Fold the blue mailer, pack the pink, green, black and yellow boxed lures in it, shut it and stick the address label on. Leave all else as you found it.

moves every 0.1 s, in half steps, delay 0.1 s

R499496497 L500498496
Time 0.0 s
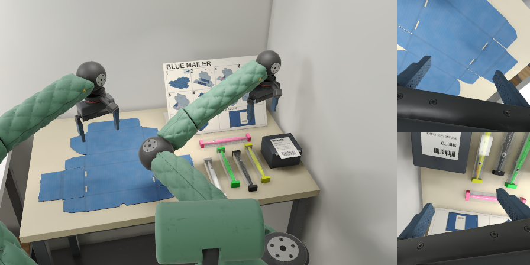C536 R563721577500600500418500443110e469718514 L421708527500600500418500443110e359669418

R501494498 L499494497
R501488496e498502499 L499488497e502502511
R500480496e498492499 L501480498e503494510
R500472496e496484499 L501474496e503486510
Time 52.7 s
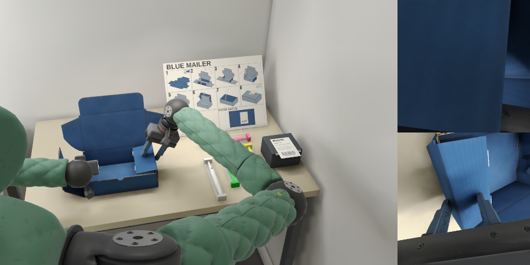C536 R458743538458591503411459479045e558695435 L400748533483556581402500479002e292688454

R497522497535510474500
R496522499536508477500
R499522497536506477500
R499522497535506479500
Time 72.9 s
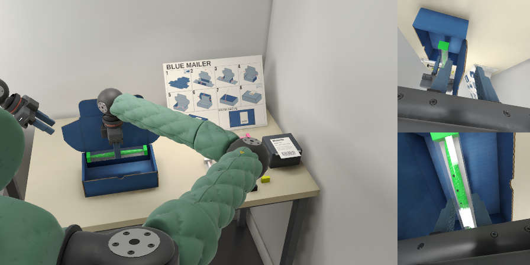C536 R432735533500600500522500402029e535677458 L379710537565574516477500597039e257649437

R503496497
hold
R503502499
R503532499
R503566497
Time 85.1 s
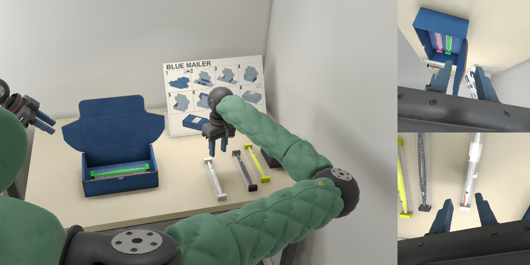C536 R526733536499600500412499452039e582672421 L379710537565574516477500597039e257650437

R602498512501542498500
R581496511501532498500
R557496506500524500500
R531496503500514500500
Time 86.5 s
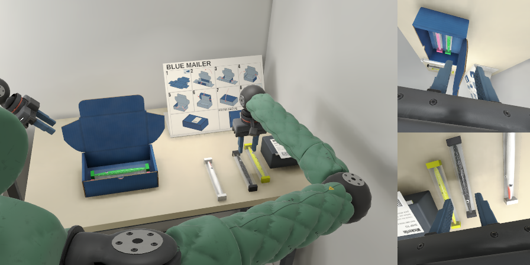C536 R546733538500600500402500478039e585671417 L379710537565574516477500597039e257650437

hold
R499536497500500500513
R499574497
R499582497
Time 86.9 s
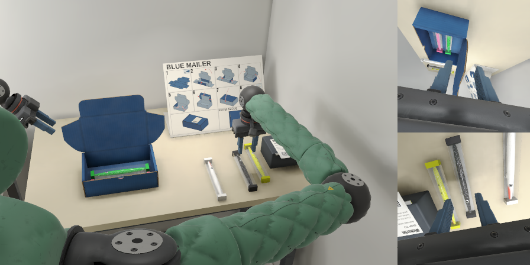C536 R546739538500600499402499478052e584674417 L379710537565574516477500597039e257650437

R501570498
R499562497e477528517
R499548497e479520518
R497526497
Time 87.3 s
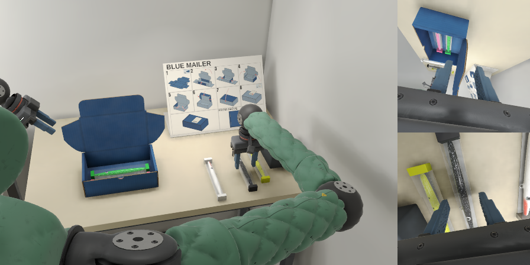C536 R546755538500600499402499478052e582679418 L379710537565574516477500597039e257649437

hold
hold
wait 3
R500496500
hold
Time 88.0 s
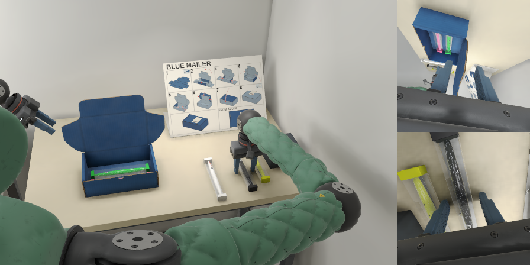C536 R546757538500600499402500478052e581680418 L379710537565574516477500597039e257650437

hold
hold
R499496497501500498475
hold
hold
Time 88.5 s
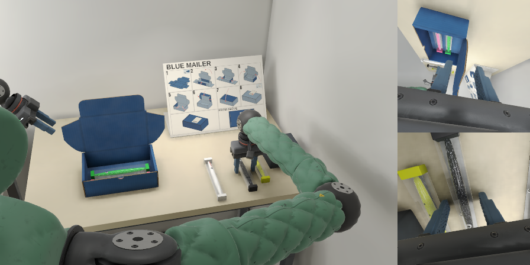C536 R546757538500600500402500478033e581679418 L379710537565574516477500597039e257650437

R501496498502500501497
R499474497
R499434497500500500496
R494402498
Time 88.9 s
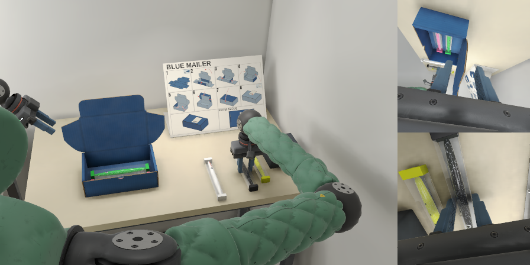C536 R546754538500600500402500478029e583677417 L379710537565574515477500597039e257650437

R488390498500496500500
R459410491500484500500e492474523
R418442485500466500500e482486532
R385468483500454500500e470502540
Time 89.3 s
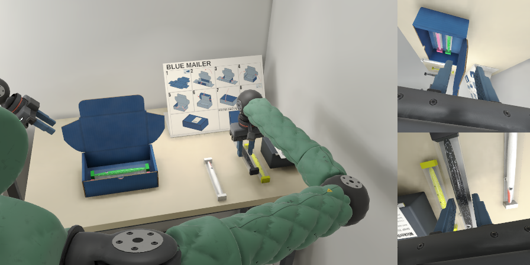C536 R540734537500600501405500470029e584671418 L379710537565574516477500597039e257649437

R373488481498448499500e462512546
R367492479500446500500e456516550
R365494478500444500500e454514551
R370494478499446502500e451514552
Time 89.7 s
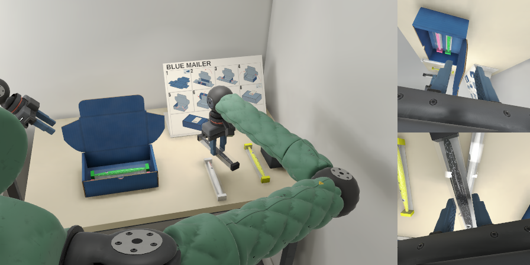C536 R513732534501600500423501436029e578673425 L379710537565574515477500597039e257650437

R368494477499446502500e445514557
R365496478500446500500e437516560
R366496481500446500500e432514562
R367496485500446500500e425514564
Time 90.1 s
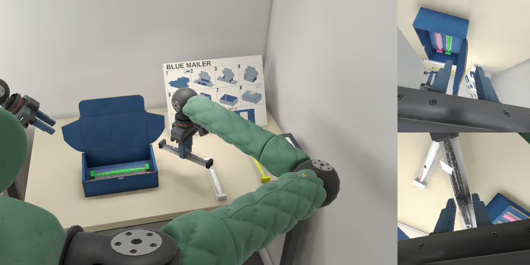C536 R484732529500600500456500410029e567675436 L379710537565574516477500597039e257650437

R371498491500448500500e418514566
R371502502499450502500e412514566
R374506511499454502500e403512567
R384506515500458500500
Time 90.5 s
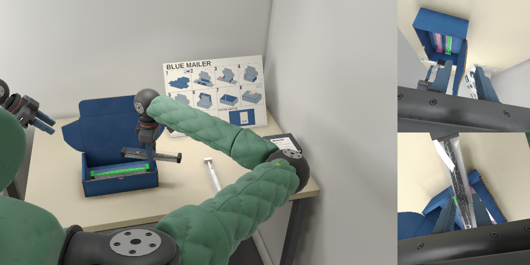C536 R455732529500600499493499400029e550676449 L379710537565574515477500597039e257649437

R396506517502462501500
R422504516502472501500
R446502508502480501500
R471500504502488501500
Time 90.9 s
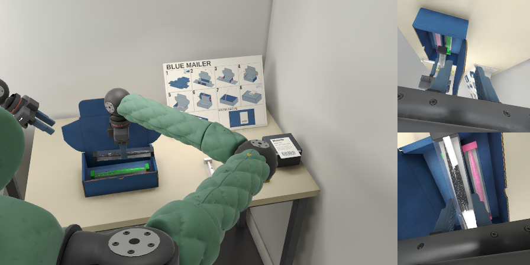C536 R434734533500600500519500402029e536677457 L379710537565574515477500597039e257649437

R489498500
hold
hold
hold
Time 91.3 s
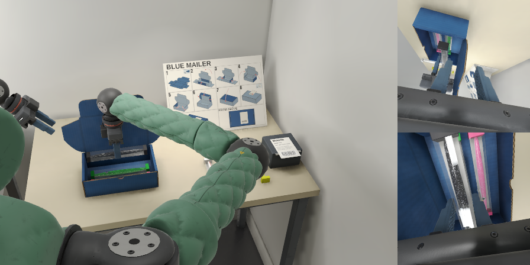C536 R432735533500600500522500403029e534678458 L379710537565574516477500597039e257649437

hold
hold
R505498498
hold
hold
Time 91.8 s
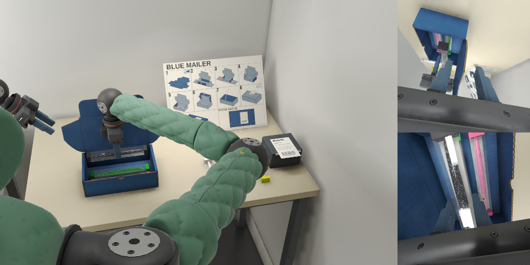C536 R432735533500600500522500403029e535678458 L379710537565574516477500597039e257649437

hold
R503526497
R503556497
R503562497e481530499
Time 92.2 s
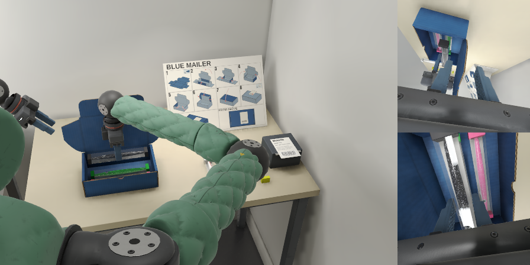C536 R432741533500600500522500403029e534681457 L379710537565574516477500597039e257649437

R503550499e480524501
R503538499500500500500e480520503
R503528497
R501510498
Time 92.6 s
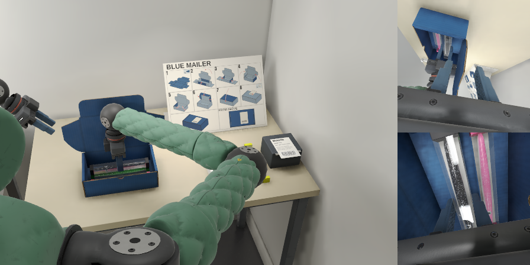C536 R433751533500600500522500402029e533684456 L379710537565574516477500597039e257649437

R501502498
hold
hold
R501498496500500500510
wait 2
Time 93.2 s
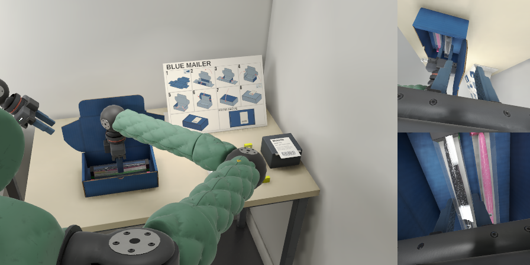C536 R432751533500600500522500402029e533684456 L379710537565574516477500597039e257649437

hold
hold
hold
R503476499
R501438496
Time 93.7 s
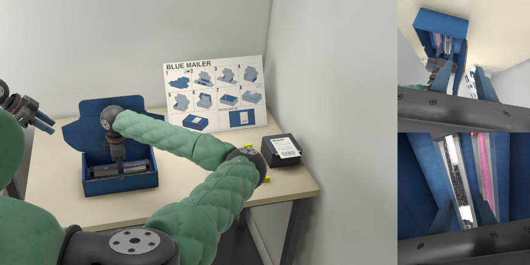C536 R432751533501600500522500402039e533684456 L379710537565574516477500597039e257649437

R514414492
R531410486
R561432484500504500500e541470487
R594462488500510500500e562480470
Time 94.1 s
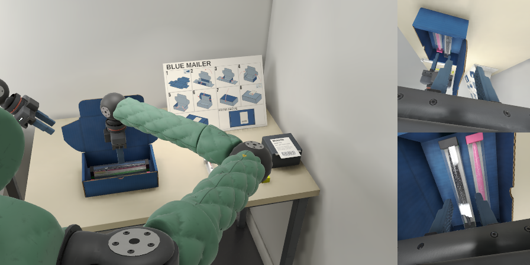C536 R437734532500600500522500402039e541676455 L379710537565574516477500597039e257649437

R620488493500522500500e568492461
R625498503500534500500e562500459
R625498514503542499500e552498464
R621498519503548497500
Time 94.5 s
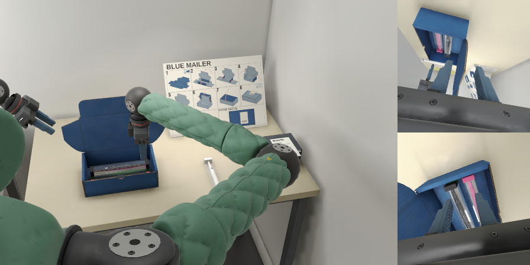C536 R462732532501600501502501400039e557674445 L379710537565574516477500597039e257649437

R618498520503550497500
R622500521503550497500
R620500521503550499500
R623500520503550499500e529494474
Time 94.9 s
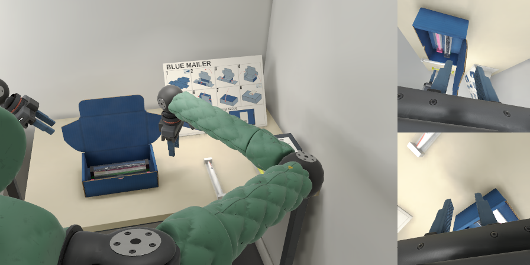C536 R488732537503600502466503406039e568674436 L379710537565574516477500597039e257649437

R623500520505550498500e525492477
R622498521505550498500e520498480
R619500518503550497500e514500486
R618498520503550497500e510498491
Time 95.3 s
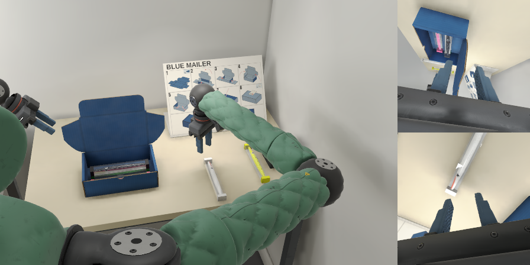C536 R515733541505600503433506426039e576671428 L379710537565574516477500597039e257649437

R620498521503550497500e507498492
R621498519503550497500
R611498517503546497500
R599498515503542497500
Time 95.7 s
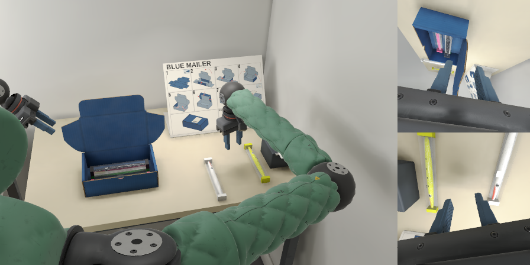C536 R541733546508600502411509456039e579670424 L379710537565574516477500597039e257650437

R574498512503532497500
R550496508503522499500
R528496504503514499500
R511496500
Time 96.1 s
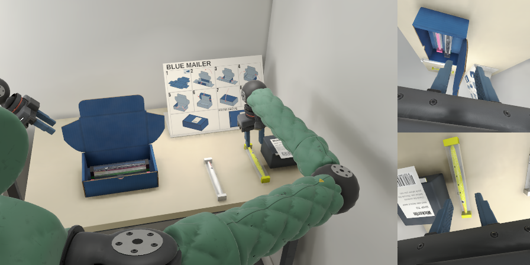C536 R556733549509600502403510477039e580670423 L379710537565574516477500597039e257650437

hold
hold
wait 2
R496496499
R494494498
